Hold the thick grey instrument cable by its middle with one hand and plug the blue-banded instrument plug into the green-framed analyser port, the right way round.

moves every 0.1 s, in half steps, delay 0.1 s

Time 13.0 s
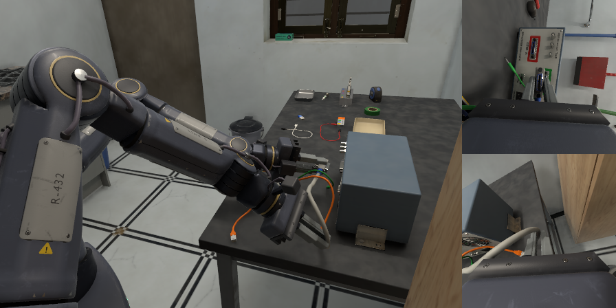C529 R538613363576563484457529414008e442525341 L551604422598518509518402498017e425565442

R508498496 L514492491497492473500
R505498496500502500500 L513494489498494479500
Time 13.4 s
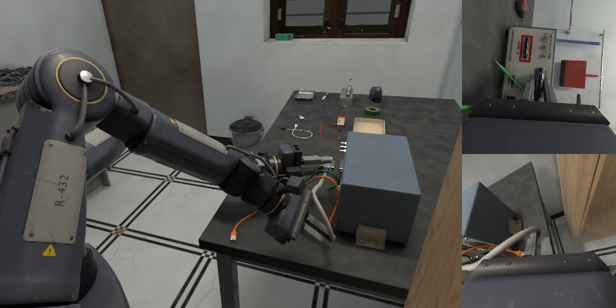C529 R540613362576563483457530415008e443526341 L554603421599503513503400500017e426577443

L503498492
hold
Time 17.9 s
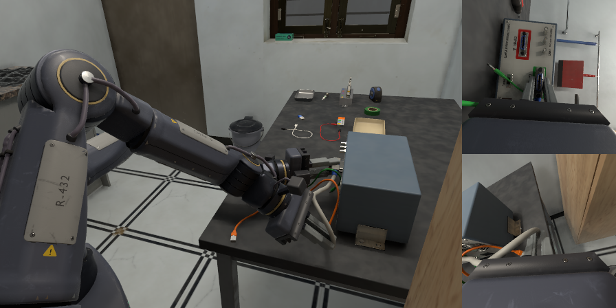C529 R540613362576563483456530415008e444526341 L558603419599500515500400500017e431582441

R513498492
R516500492
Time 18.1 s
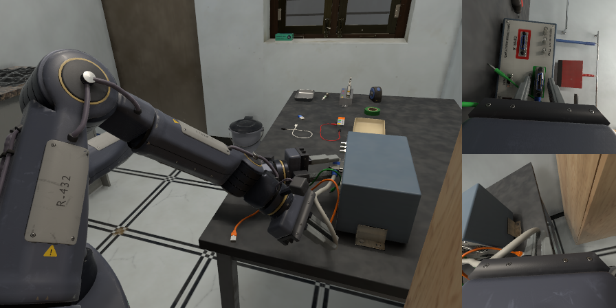C529 R542613362576563483456530415008e444526341 L558602419599499515499400500043e431582441

R518500493
R518498493 L490498497
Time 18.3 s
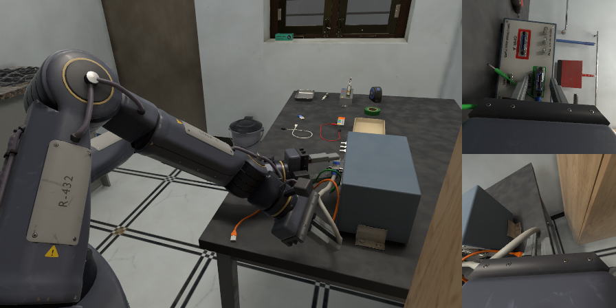C529 R544613361576563483457530415008e446526341 L558602419599499515499400500045e431583441

R519498491 L476498495
R516498492 L460498493
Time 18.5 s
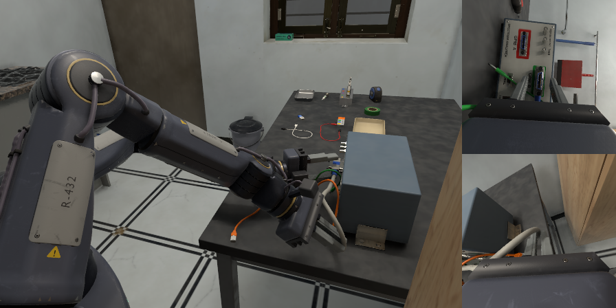C529 R546613360576563484457530415008e447526341 L555602419599499515499400500045e429583442

R514500495500500500532 L449492495
R509500494 L444478501
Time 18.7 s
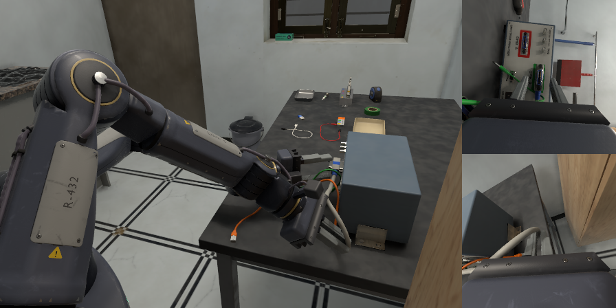C529 R547613360576563484457530415008e448526341 L552602418599499515499400500045e427582442

R505498496 L448462507
R494494501 L455448514
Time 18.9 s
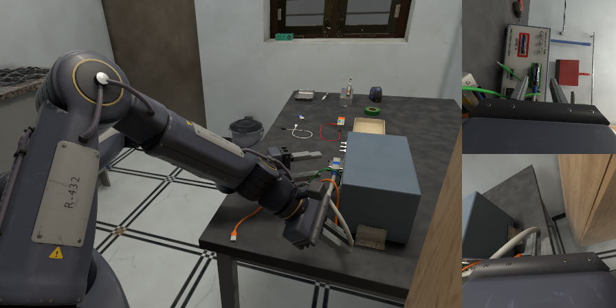C529 R548613359576563484457531415014e449527341 L544598419599499515499400500045e419577445

R483490503497502500500 L464440518
R464482506 L475448514
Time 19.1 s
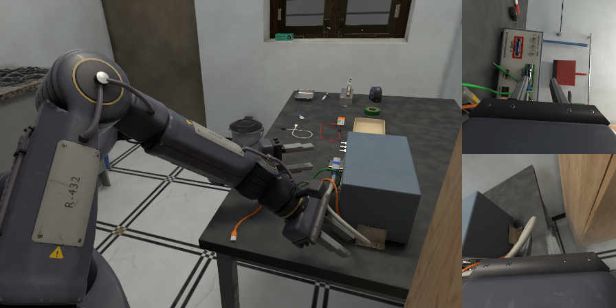C529 R546612360576563483457530415040e448526341 L540592422599499515499400500045e415571446

R447478511 L484466508
R431480516 L492482504
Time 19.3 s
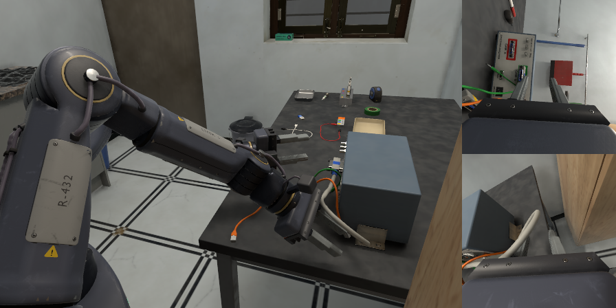C529 R541610362576563483456530415040e444524339 L538588423599499515499400501045e412568446

R420484521
R417490521
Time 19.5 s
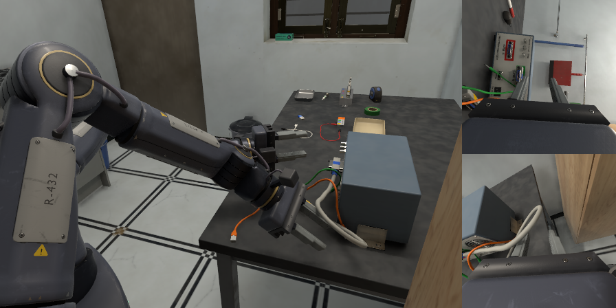C529 R535609363576563483456530415040e441523339 L538588423599499515499400501045e412567446

R421494519
R441498513
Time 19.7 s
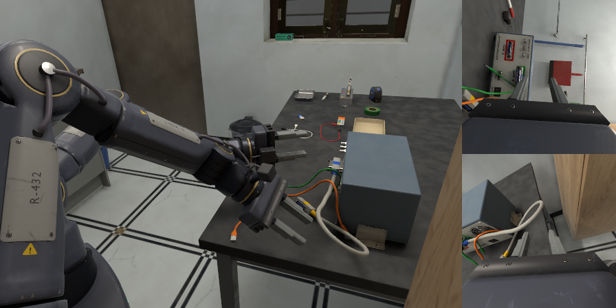C529 R526608366576563483457530415040e435522337 L538588423599499515499400501045e412567446

R461498509
R483500503
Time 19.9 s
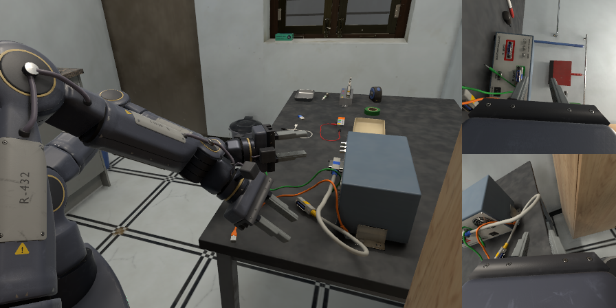C529 R519607368576563483456530415040e429522336 L538588423599499515499400500045e412567446

hold
hold
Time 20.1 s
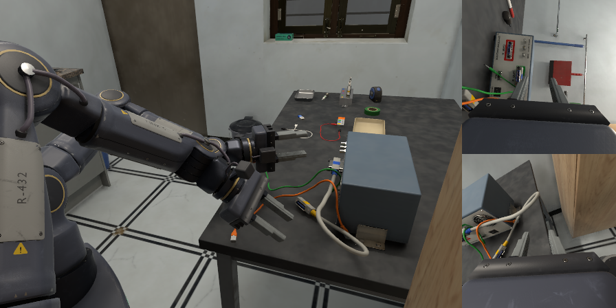C529 R519608368576563483456530415040e429522336 L538588423599499515499400500045e412567446

hold
hold
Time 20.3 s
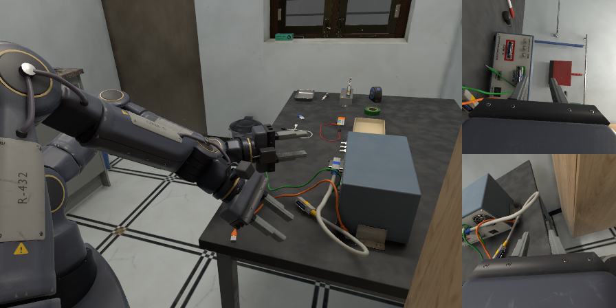C529 R519608368576563483456530415040e429522336 L538588423599499515499400500045e412567446

hold
hold
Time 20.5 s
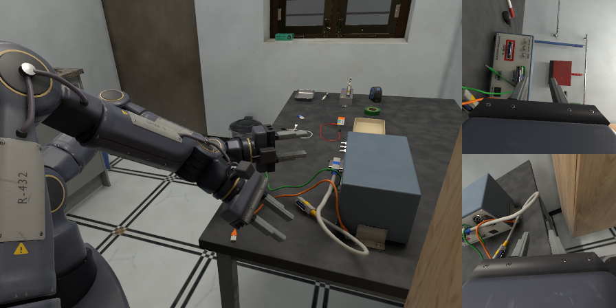C529 R519608368576563483456529415040e429522336 L538588423599499515499400500045e412567446

hold
hold
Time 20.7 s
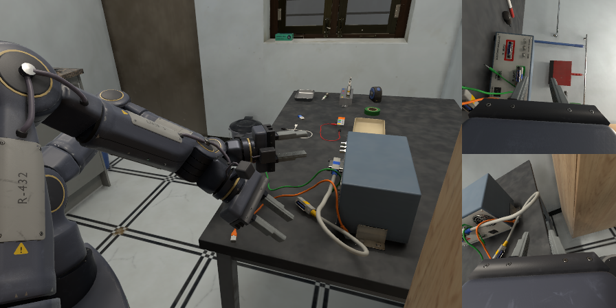C529 R519608368576563483456529415040e429522336 L538588423599499515499400500045e412567446

done
